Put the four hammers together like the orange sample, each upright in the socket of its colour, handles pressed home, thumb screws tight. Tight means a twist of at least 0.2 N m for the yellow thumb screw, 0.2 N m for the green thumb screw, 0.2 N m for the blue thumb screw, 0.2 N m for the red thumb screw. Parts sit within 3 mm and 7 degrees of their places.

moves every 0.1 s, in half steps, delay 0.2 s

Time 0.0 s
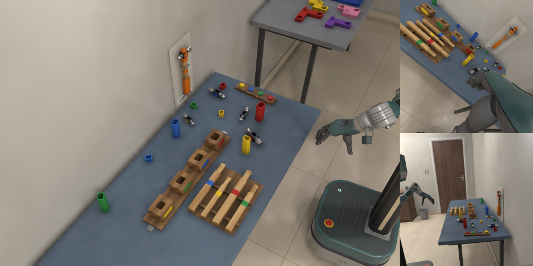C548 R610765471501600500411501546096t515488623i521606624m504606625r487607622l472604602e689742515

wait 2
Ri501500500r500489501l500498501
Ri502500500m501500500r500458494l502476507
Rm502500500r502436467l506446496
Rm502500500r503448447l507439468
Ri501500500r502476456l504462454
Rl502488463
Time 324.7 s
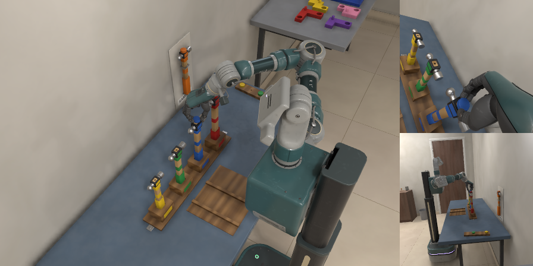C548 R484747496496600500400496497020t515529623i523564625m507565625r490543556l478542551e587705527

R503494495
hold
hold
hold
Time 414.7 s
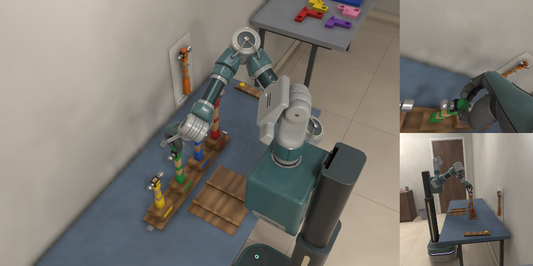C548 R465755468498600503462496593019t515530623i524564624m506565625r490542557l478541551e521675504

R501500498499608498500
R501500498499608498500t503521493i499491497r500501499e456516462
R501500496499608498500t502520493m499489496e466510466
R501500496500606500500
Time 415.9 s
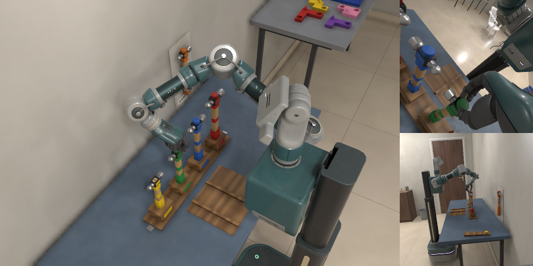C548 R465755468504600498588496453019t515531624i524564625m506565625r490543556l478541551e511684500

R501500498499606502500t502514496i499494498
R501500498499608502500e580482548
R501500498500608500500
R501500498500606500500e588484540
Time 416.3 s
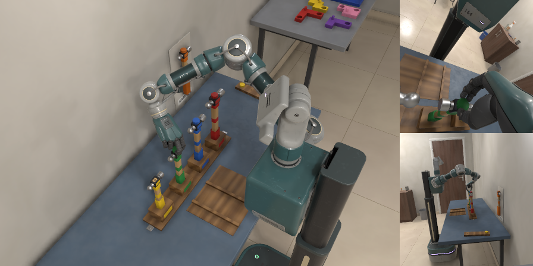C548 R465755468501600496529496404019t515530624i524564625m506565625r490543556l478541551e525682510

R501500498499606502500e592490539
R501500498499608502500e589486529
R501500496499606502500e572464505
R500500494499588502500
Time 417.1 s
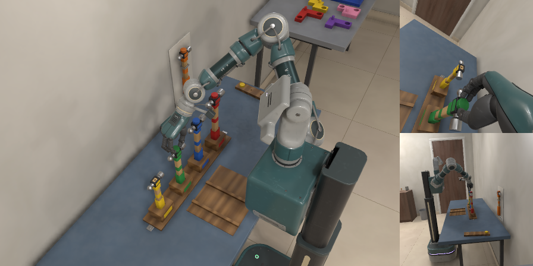C548 R465755468497600498424496435020t515530624i524563625m507565625r490543556l478541551e549666512

R500500500500450500500t500499500i500502500m500502500
R499500498500424500500t500498500i500503500m500503500
R499498496502400499500t500494500i500505500m500506500r500500501l500500501
R499500496502390499500t500493500i500505500r500499504l500499503
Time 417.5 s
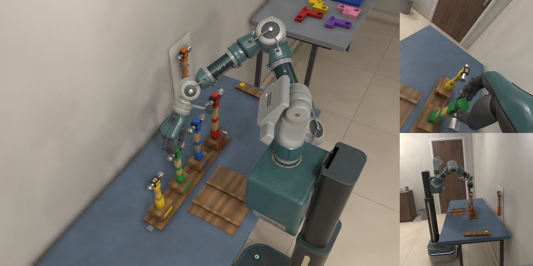C548 R465755468498600497451496413024t516528624i524566625m506568625r490543556l478541551e546678518

R499500496500386500500i500504500m500503500l501497504
R499498496499386498500r500498506l501498505
R501498496501386498500r500500504l500499503
R500500494504386499500r500500504l500500502e407512443
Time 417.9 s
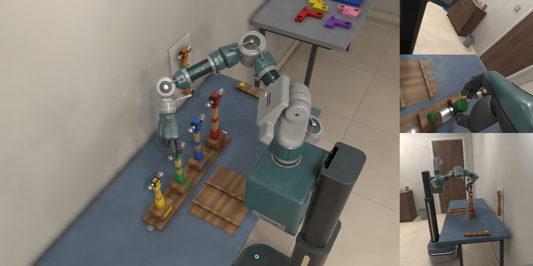C548 R465755468501600496539496408036t515521624i524572625m506572625r490541561l479539556e529689516

R501500496504386499500r500500502l500500502
R499498496504386499500t500501500r500500502
R501500496501388498500l501500502e443496445
R501500496504388499500r500500502l501500502e456478446
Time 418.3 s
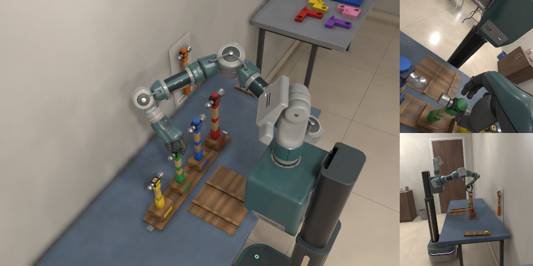C548 R465755468503600498590497457036t515521624i524572625m506572625r490541564l478539558e512691505

R501498496504386499500r500499501e470460446
R501498496504386499500r500499501e484446449
R501498496502386499500e496450464
R501498498502388499500
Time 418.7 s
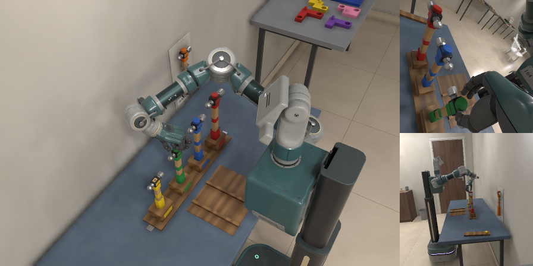C548 R465755468504600501593496537036t516522624i524572625m506572625r490541566l479539560e506684494

R501500498502388499500
R501500498502388499500e529476515
R501498498502388499500
R501498498502388499500
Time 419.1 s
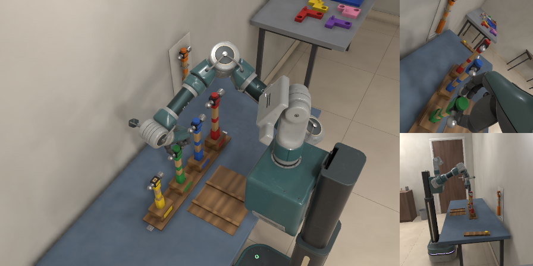C548 R465755468501600504527496596036t516522624i524572625m506572625r490540566l479539560e510677494

R501498498500388500500e562486551
R501498498500388500500e575504566
R502500499502388499500
R500500500502388499500
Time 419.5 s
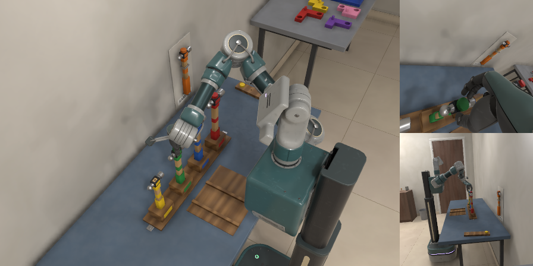C548 R465755468499600503457496590036t516522624i524572625m506572625r490540566l479539560e523675504

R500500500500388500500
R501500498500392500500e604536560
R502500499500398500500
R499498498500412500500
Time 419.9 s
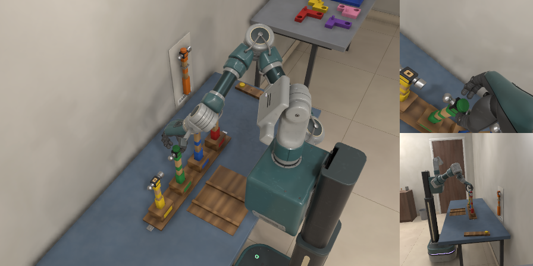C548 R465755468497600502405497530036t516522624i524572625m506572625r490540566l479539560e543681519

R498500501500430500500
R498500501498456501500
R498500499498480501500
hold
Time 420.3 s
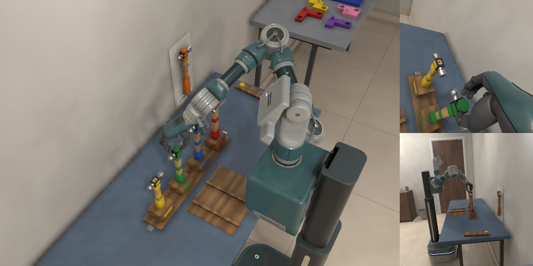C548 R465755468496600499403496478036t516522624i524572625m506572625r490540566l479539560e553686523

hold
Ri500501500
Rt500502500
Rt500510498i499496500m500496499r500500499l500500499
R501500498t499504500i500496500m500495500r499500500l500501500
Rt499503500i500491500r500500501l500501500
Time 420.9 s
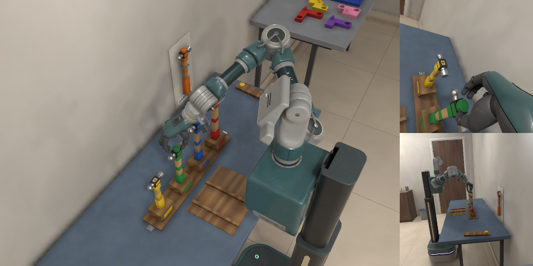C548 R465755468496600499403496477029t516526624i524570625m506570625r490540566l479539559e554686523

Rt500496501i500497501m500496501r500500501l500500501
Ri500496500m500496500
Rt501507499i499498499m500497499r500500499l500499500
Rt502524493i499489497m499491496r500500497l500500497
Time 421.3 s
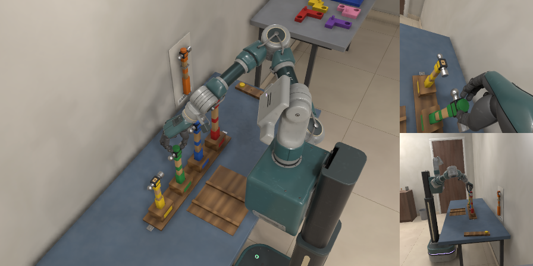C548 R465755468496600499403496477026t515525624i524565626m506566625r490540567l479539560e554686523

Rt504537485i498484494m499485493l501500497
R501500498500502500500t502527490i498487496m499487494r500500497
R501500496500522500500t502525491i498487496m500486495r500500497l501501497e492488494
R501500496500548500500t502523492m500487495
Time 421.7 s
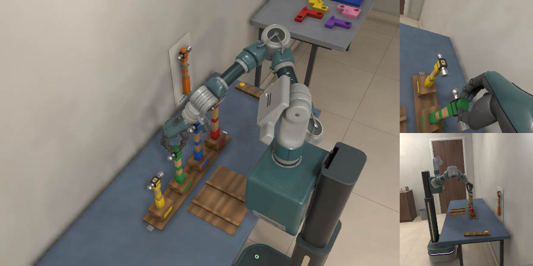C548 R465755468496600499402496479018t515531623i524563625m506564624r490540563l479539557e554686523

R499500496500576500500t502522492i498488496m500488495r500500497e454502490
R499500496500596500500t502519494i498491497m499491497r500500497l500500498
R499500496501608502500t502516495i498493498m499493497l500500498
R499500496501612502500t502514496i499494498r500501497l500501498
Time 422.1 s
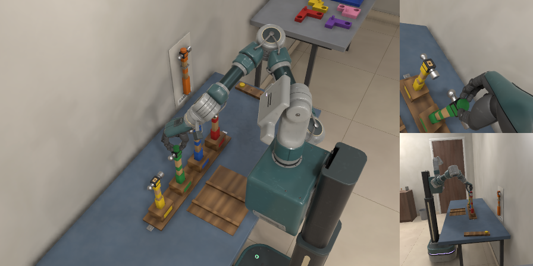C548 R465755468497600500404497527018t515530624i524562625m506564625r490540560l479540554e544684521

R499500496500614500500t502512496l500501498e395468428
R501500498500614500500t502512497e403468421
R501500498499614498500r500501499l500501499
R501500496499614498500t502515496i499493498m500492497l500501499e425492434
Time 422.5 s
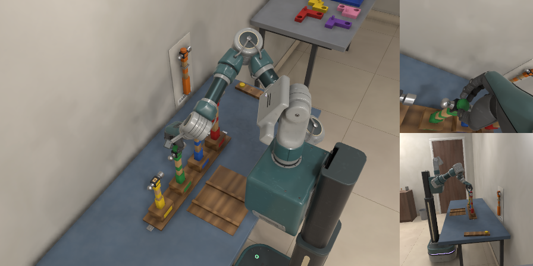C548 R465755468497600503453496588019t515529624i524562625m505564625r490541557l478541552e523678507

R501500496499614498500t502516495r500501499
R501500496500614500500r499501499e451496445
R501500498500614500500e465498456
R501500498498614501500
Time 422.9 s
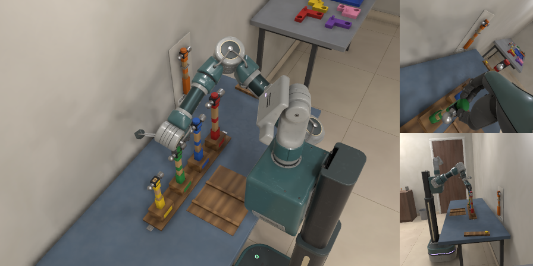C548 R465755468501600504533496594019t515530624i524562625m506564624r490542556l478542551e510678495

R499500498498612501500
R499500498498612501500e489524505
R501500498498612501500
R501500498498612501500
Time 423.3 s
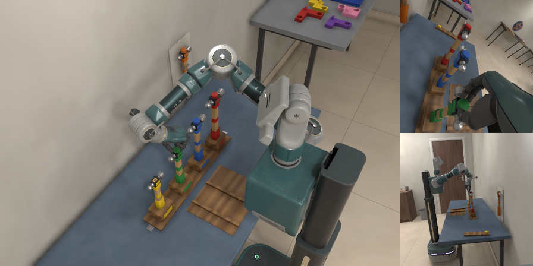C548 R465755468504600502592496539019t515530624i524562625m506564625r490542556l478542551e506681492

R502500499498612501500
R502500499500614500500
R501500498500614500500
R501500498499612502500
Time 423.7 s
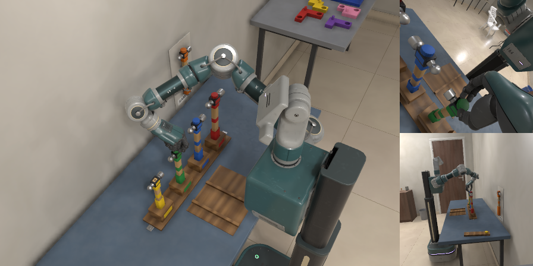C548 R465755468504600499591496459019t515530624i524562625m506564625r490542556l478542551e511684500

R501500498499612502500
R501498498498612501500
R501498498498612501500i498492497r500501499e588474540
R503500497501612502500e595472534
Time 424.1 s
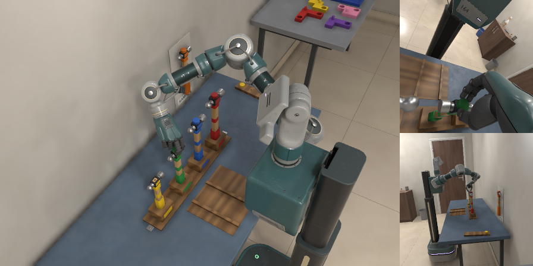C548 R465755468502600496532496405019t515530624i524562625m506564625r490542556l478542551e527682511

R503500497501610502500e596480531
R501498498499608502500t502517495i499491497e584480520
R499498498499592502500t502518495m500491497e561470504
R500498494501568502500t502515496i499492498m500492498e534460487
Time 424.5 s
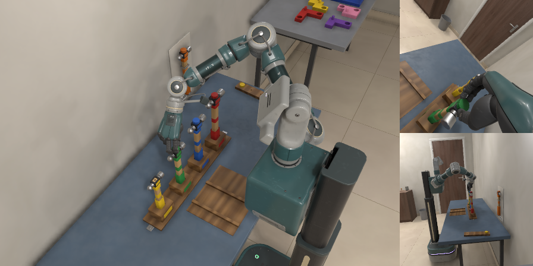C548 R465755468499600497454496411019t515529624i523562625m506564625r490543556l478542551e545677517

R498498494500534500500t501506498i499497499m500497499
R499498496500502500500t500499500i499500500m500501500
R500498500500474500500t500499500i500501500
R502498499500454500500t500499500i500502500m500502500
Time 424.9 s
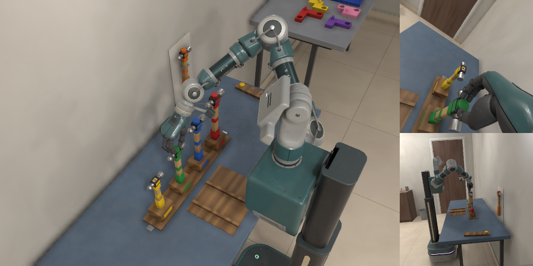C548 R465755468498600497433496426022t515528624i523563625m506565625r490543556l478542551e549672516

R499500498502430499500t500499500i500503500m500503500
R499500496502408499500t500496500i500505500m500505500r500500501
R499500496500394500500t500494500i500506500m500505500r500499502l500499501
R499500496499390498500i500505500r500498506l501498505
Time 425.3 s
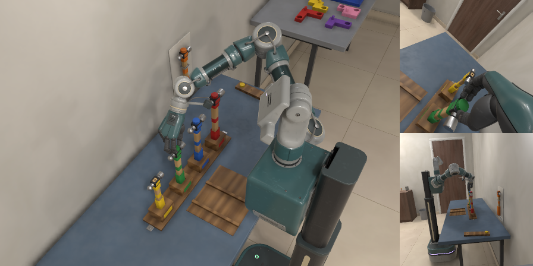C548 R465755468499600497472497404027t515526624i523566625m506568625r490543556l478542551e542684520

R501500496501390498500t500498500i500504500r500499504l500498504
R501500496502392499500m501501500r500497504l501498506e407512451
R501498496502392499500r500499505
R501498496502392499500l501500504
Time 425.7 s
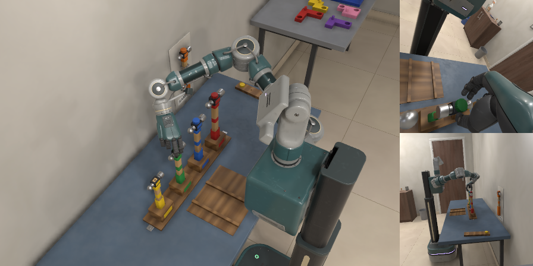C548 R465755468502600496557496418036t515521624i523572625m506572625r490540562l478539557e524691513

R501500496504390499500r500501503l500500502
R501500496504390499500r500500502
R501500496504392499500r500500501e454484448
R501500496504392499500e467454443
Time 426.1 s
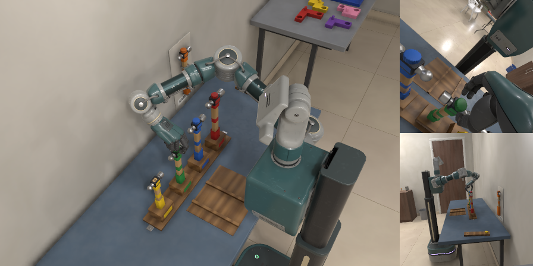C548 R465755468504600498598496483036t515522624i523572625m507572625r490540566l478539559e510692503

R501498496504390501500e481440445
R501498496502390499500
R501500498502392499500e506454476
R501500498502394499500e516450481
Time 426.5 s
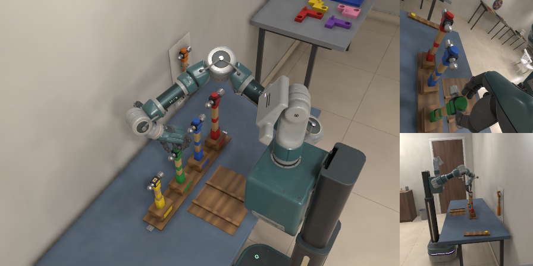C548 R465755468503600502586496550036t515522624i523572625m507572625r490540566l478539559e506683493

R501498498502410499500
R501498498502432499500
R499500498500460500500
hold
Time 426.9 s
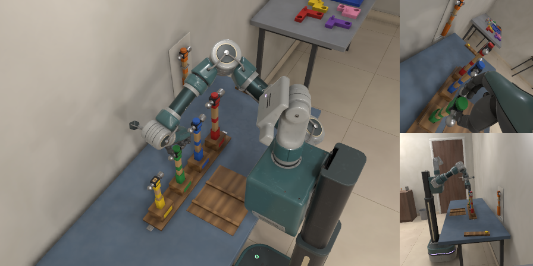C548 R465755468501600504534496594036t515522624i523572625m507572625r490540566l478539559e510675492

hold
R501498498t500501500m500499500
R501500498t500502500i500501500
R500502500t501509499i500497500m500496499r500500499l501500499
R498502501t500503500i500498500m500497500r500500501l501500500
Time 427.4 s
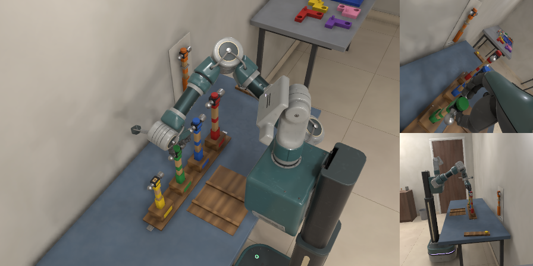C548 R465755468501600504532496595035t515522624i523572625m507572625r490540566l478539559e511675493

Rt500507500i500492500m500492500r500500501
Rt499502501i500490501m500496501
Rt499503500m500496500
Rt500498500m500501500
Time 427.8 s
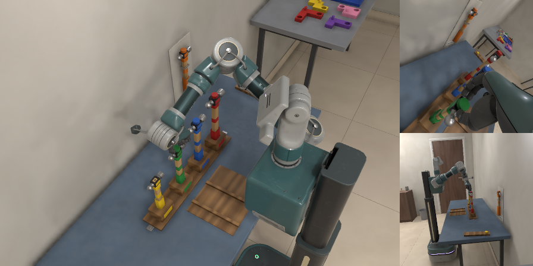C548 R464755468501600504532496595024t516528624i523567625m507566625r490540567l479539559e511675493

Rt501514496i499495498m499493498r500500498l500500499
Rt503530489i498489495m499486494r500500497l500500498
Rt504533486i498487494m499484493l501500497
Rt503527490i499488495m500486494r500500497
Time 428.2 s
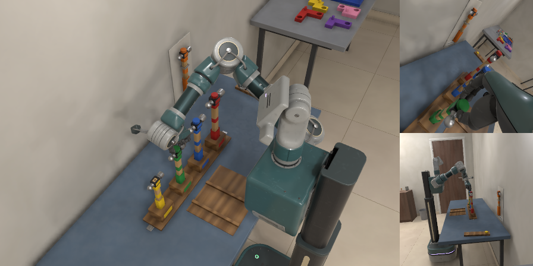C548 R464755468501600504532496595020t515529624i523562626m506565625r490540566l479539559e511675493

R501500496500512500500t502525491r500500497l501501497
R501500496500528500500t502524491i498488496r500500497
R499500498500554500500t502524492i498490497m499487495r500500497l500500498e482510486
R499500498500580500500t502522492r500500497l500500498
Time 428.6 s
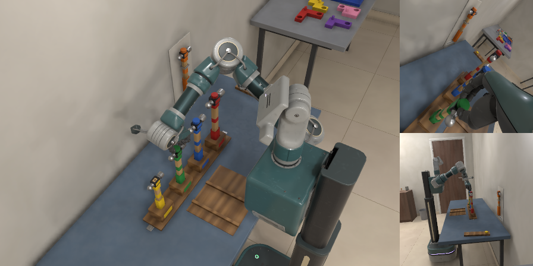C548 R465755468501600503541496591018t515531624i524562625m507565625r490540562l479540555e510676492

R499500498500594500500i498491497l500500498
R499500498500596500500r500501497l500501498
R500500500498596501500
R500500500498596501500i498490497l500501499e502518516
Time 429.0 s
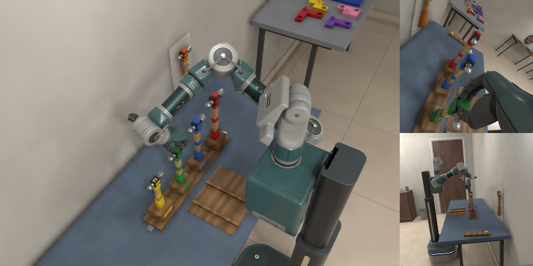C548 R464755468504600502587496550018t515531624i524562625m507565625r490540559l479540553e506680491

R500500500500596500500r500501499l500501499
R502500499501596502500
R502500499501596502500t503521493i498491497m499488495r499501499l500501499
R502500499498596501500t503523492i498490497m499487495r499501499e538502541
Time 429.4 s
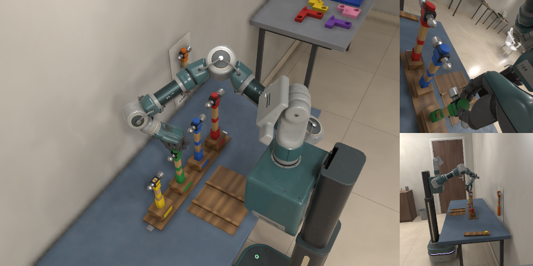C548 R464755468504600500598496482018t515530624i524562625m507565625r490541557l478541551e508683496

R500500500498586501500t503520493i499491497m499488495
R500498500501574502500t503523492i499490497m500487495r500502499
R501500498500562500500t504520493i499491497m500488495
R501500498500552500500t505522492i498490496m499486494
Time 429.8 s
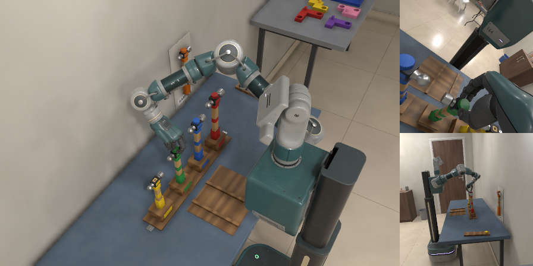C548 R464755469503600497573496432018t514531624i524562625m506565625r490542556l478542551e517682504

R501498498500534500500t506525491i498490496m499485494
Rt507526490i498489496m499484493
Rt507527490
Rt508527490
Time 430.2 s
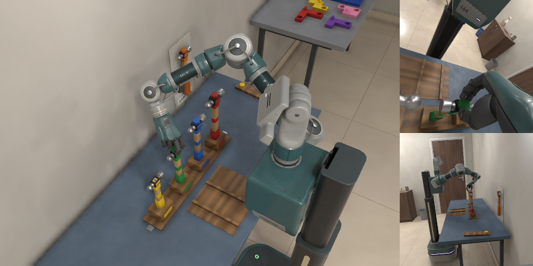C548 R465755469503600497548496412018t513531624i524561625m507566625r490543556l478542551e522682508

R499500498501502502500
R499500498501518502500
R501498498500540500500t508526490
R501500498500554500500
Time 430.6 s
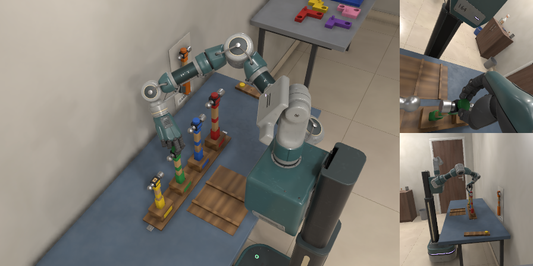C548 R464755469502600497547496412018t513531624i524561625m507566625r490543556l478542551e523681509

R501500498500558500500t508525491i497490497e550502532
R501498498501558502500
R499498498499556502500
R499498498498538501500t509524491i498491496e535498515
